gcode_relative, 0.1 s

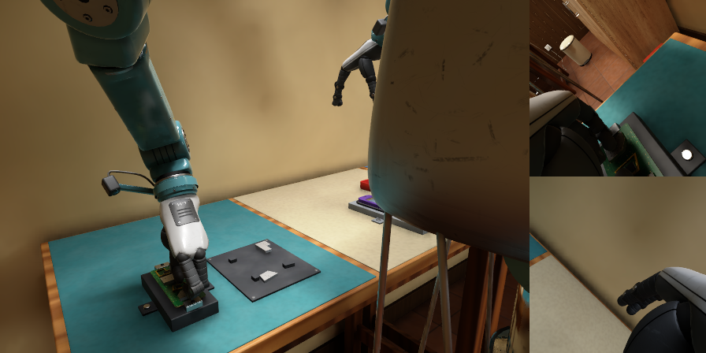R 489 -286 267, 0 0 -100, 100 0 0, 96, tips 15 -12 123, 21 106 124, 4 106 125. L 386 212 24, 8 1 -100, 99 -7 8, 11, tips 17 -27 106, 19 -63 102, 7 -44 74. Base. Camera -50 381 318, 78 -57 -26, -60 -80 -3

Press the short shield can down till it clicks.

T2 G91 G1 X0.0 Y0.1 Z3.3 A0.0 B0.0 C0.0 S14.3
T2 M100 (index) 0.0 -0.4 -1.2
